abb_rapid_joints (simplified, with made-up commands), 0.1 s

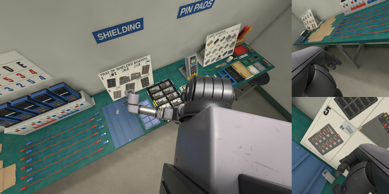R joints -9 5 94 -25 -61 58, 402 -375 63, 0 1 -100, 66 -75 -1, 4, tips 15 33 124, 22 60 125, 5 44 74, -11 40 66, -27 38 60. L joints -43 42 134 9 -52 37, 299 360 194, 0 0 -100, -100 0 0, 96, tips 15 12 123, 26 -105 124, 5 -106 125, -16 -106 122, -40 -102 103. Torso joints 614. Base. Head -76 66. Camera 175 -58 900, 10 -40 -91, -97 -24 0
T_ROB_R: MoveAbsJ [-9.4,5.2,93.5,-25.1,-61.4,58.3], v10, fine, tool0;
T_ROB_R: g_MoveTo 4.1;
T_ROB_R: Set_thumb [15.4,33.0,124.3];
T_ROB_R: Set_index [21.6,60.3,125.4];
T_ROB_R: Set_middle [5.0,43.8,73.9];
T_ROB_R: Set_ring [-11.3,40.2,66.2];
T_ROB_R: Set_little [-27.0,37.5,59.8];
T_ROB_L: MoveAbsJ [-42.8,42.4,134.4,8.6,-52.4,36.7], v10, fine, tool0;
T_ROB_L: g_MoveTo 96.0;
T_ROB_L: Set_thumb [15.0,12.0,123.1];
T_ROB_L: Set_index [25.9,-105.5,124.4];
T_ROB_L: Set_middle [5.0,-106.2,125.3];
T_ROB_L: Set_ring [-16.1,-106.3,121.7];
T_ROB_L: Set_little [-39.7,-102.0,103.2];
Set_torso [613.8];
Set_base [0.0,0.0,0.0];
Set_head [-76.0,65.8];

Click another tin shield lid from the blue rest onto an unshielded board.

T_ROB_R: MoveAbsJ [-2.2,2.5,84.2,-33.1,-68.3,73.6], v400, fine, tool0;
T_ROB_R: g_MoveTo 4.3;
T_ROB_R: Set_thumb [15.4,32.9,124.3];
T_ROB_R: Set_index [21.9,60.1,125.7];
T_ROB_R: Set_middle [5.0,43.2,73.4];
T_ROB_R: Set_ring [-11.5,40.1,65.8];
T_ROB_R: Set_little [-27.4,37.7,59.3];
T_ROB_L: MoveAbsJ [-42.7,42.4,134.4,8.8,-52.4,36.6], v10, fine, tool0;
Set_base [-0.1,0.2,0.0];
Set_head [-75.9,65.8];
